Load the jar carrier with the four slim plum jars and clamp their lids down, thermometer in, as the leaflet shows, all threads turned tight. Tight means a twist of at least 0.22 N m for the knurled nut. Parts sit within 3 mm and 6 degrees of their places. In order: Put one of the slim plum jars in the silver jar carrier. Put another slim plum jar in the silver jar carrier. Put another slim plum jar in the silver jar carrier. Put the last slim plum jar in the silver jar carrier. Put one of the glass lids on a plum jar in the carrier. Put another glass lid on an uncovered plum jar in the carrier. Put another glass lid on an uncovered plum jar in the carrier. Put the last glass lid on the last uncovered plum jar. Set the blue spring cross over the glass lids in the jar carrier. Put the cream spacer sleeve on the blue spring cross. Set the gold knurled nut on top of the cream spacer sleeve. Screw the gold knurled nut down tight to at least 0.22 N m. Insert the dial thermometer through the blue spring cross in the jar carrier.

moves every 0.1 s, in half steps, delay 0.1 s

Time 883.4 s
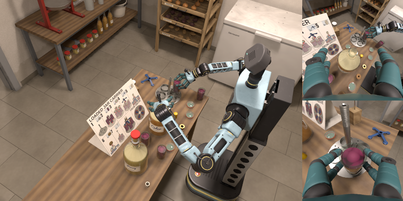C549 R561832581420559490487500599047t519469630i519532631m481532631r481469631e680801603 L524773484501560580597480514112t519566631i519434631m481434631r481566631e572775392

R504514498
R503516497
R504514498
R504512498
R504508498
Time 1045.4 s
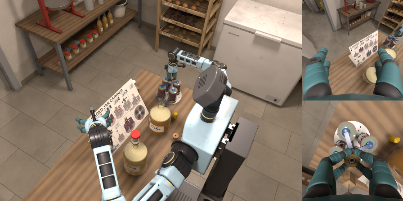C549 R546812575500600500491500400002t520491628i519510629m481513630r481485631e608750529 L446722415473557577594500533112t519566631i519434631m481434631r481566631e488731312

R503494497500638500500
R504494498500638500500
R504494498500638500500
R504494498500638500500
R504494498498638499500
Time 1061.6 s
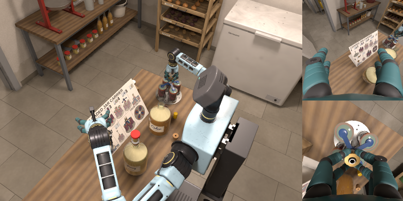C549 R546814575500600500600500496007t520489629i519512629m481512630r481487630e602764523 L446722414473557577594500533112t519566631i519434631m481434631r481566631e488731312

Rt499504498i500490496m500489495r500512495
Rt499495501i500501500m500501499r500499499
Rt499489502i500510502m500510501r500491501
Rt499488502i500511502m500511501r500490501
R501498498t499490501i500511501m500511501r500490501
Rt499496500i500505500m500506500r500495500
Rt499500500i500501500m500502500r500499500
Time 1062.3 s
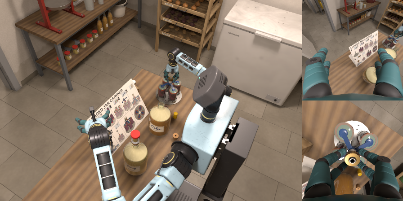C549 R546813575500600500600500496032t519476631i519524631m481523631r481477631e602764523 L446722414473557577594500533112t519566631i519434631m481434631r481566631e488731312

R501500498500492500500m500499500
R503498497500454500500
R501498498500412500500
R501498498500380500500
R501498498500368500500
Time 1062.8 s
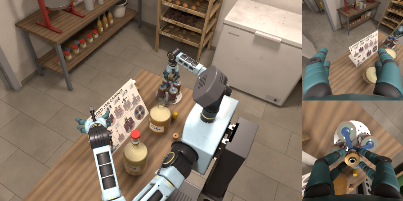C549 R546813575500600500596500528031t518477631i519524631m481523631r481477631e603762524 L446722414473557577594500533112t519566631i519434631m481434631r481566631e488731312

R503498497500366500500
R501498498499366502500
R501498498499364502500
R501498498499364502500
R503498500500364500500
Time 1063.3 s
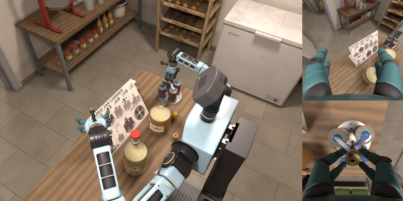C549 R546813575500600500527500596031t518477631i519523631m481523631r481477631e605758526 L446722414473557577594500533112t519566631i519434631m481434631r481566631e488731312

R503498500500366500500
R501498498500366500500
R501498498500366500500
R501498498500364500500
R501498498500364500500
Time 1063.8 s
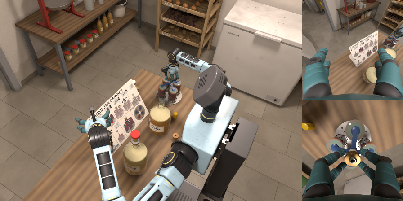C549 R546813575500600500432500574031t518477631i519523631m481523631r481477631e606755527 L446722414473557577594500533112t519566631i519434631m481434631r481566631e488731312

R503498500500364500500
R503500497498366499500
R501498498498366499500
R501498498500366500500
R501498498500364500500
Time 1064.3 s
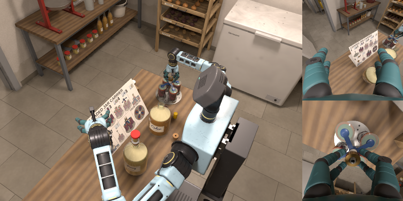C549 R546813575500600500402500481031t518477631i519523631m481523631r481477631e607753528 L446722414473557577594500533112t519566631i519434631m481434631r481566631e488731312

R501498498500364500500
R503498497500364500500
R501498498500366500500
R501500498500366500500
R501498498500366500500t500506500i500494500m500495500r500505500
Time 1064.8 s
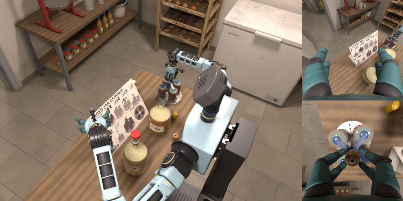C549 R546813575500600500465500406031t518477631i519523631m481523631r481477631e607751529 L446722414473557577594500533112t519566631i519434631m481434631r481566631e488731312

R501498498500364500500t500503499i500495499m500496499r500504499
R503498497500372500500t500512496i500482494m500483494r500517494
R503498497500410500500t500505500i500495500m500496500r500504500
R501500498500454500500t500500501i500503501m500499501r500496501
R501498498t500505498i500490496m500491497r500510497
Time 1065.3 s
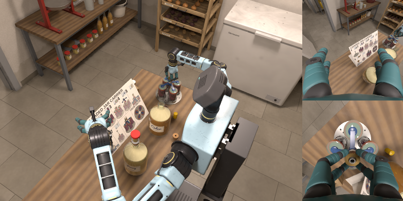C549 R546813575500600500550500413015t519484630i519515630m481515629r481484630e607750529 L446722414473557577594500533112t519566631i519434631m481434631r481566631e488731312

Rt500516492i500473486m500475487r500526487
Rt500524487i500464476m500465477r500537477
R501498498500508500500t500522488i500467478m500468479r500533479
R503498500500542500500t499519490
R503498500500582500500e499496502
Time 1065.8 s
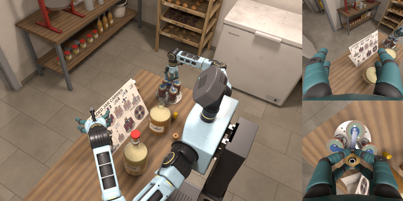C549 R546814575500600500550500413006t520489628i519511629m481510628r481488629e607750529 L446722414473557577594500533112t519566631i519434631m481434631r481566631e488731312

R503498500502612501500
R503498500501624498500
R503498500500628500500
R503498500500628500500
R503498500500628500500
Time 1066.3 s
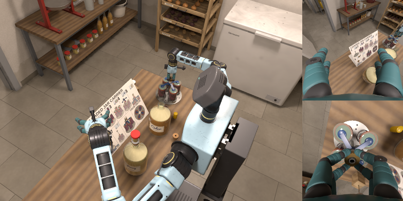C549 R546814575500600500469500405006t520489628i519511629m481510628r481488629e607750529 L446722414473557577594500533112t519566631i519434631m481434631r481566631e488731312

R503498500500628500500
R504498498500628500500
R504498498500628500500
R504498498500628500500
R504498498500626500500
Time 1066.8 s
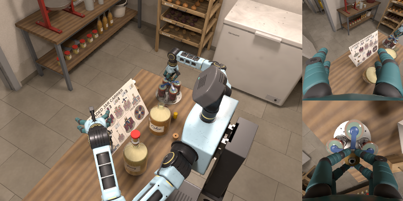C549 R546814575500600500404500471005t520489628i519511629m481510628r481488629e607752528 L446722415473557577594500533112t519566631i519434631m481434631r481566631e488731312

R504498498500626500500
R503498497500626500500
R504498495500628500500
R504498495500628500500
R504498495500628500500
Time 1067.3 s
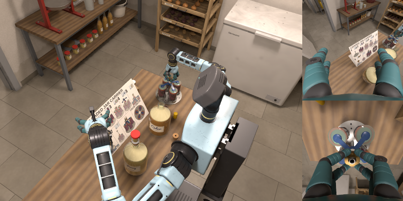C549 R546814576500600500421500561005t520490628i519511629m481510628r481488629e606754527 L446722415473557577594500533112t519566631i519434631m481434631r481566631e488731312

R504498495500626500500
R504498495500626500500
R503498497500620500500
R501498496500586500500
hold
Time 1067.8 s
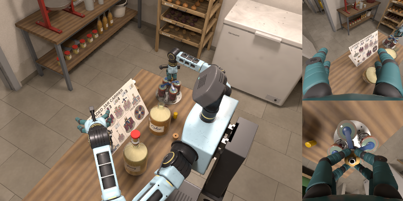C549 R546814576500600500502500600005t520489628i519511629m481510628r481488629e605757526 L446722415473557577594500533112t519566631i519434631m481434631r481566631e488731312

hold
hold
hold
R501498496500538500500
R501498496500578500500
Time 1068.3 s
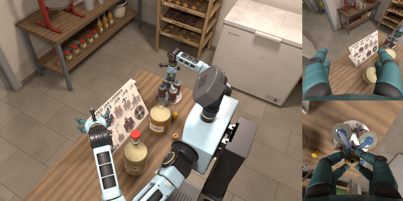C549 R546814576500600500514500599005t520490628i519511629m481510628r481488629e605758526 L447722415473557577594500533112t519566631i519434631m481434631r481566631e488731312

R501498496500606500500
R501498496500608500500e494510495
R501498496500578500500
hold
hold
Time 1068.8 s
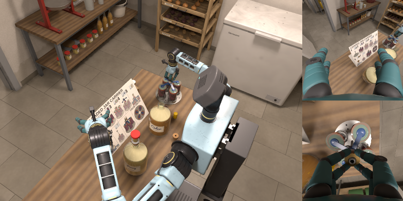C549 R547814575500600500572500569005t520489628i519511629m481510628r481488629e604760525 L446722415473557577594500533112t519566631i519434631m481434631r481566631e488731312

hold
hold
R500498497502534501500
R500498497502568501500
R500498497500594500500
